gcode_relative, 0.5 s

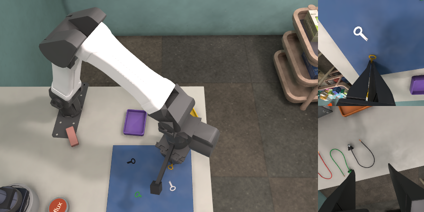R 398 -294 118, 1 -2 -100, 3 100 -2, 75. L 383 149 18, 10 15 -98, -90 44 -2, 3. Camera 392 -133 779, -7 51 -86, 100 9 -3

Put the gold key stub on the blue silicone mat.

T2 G91 G1 X-1.3 Y0.5 Z7.2 A0.2 B0.5 C0.1 S27.0
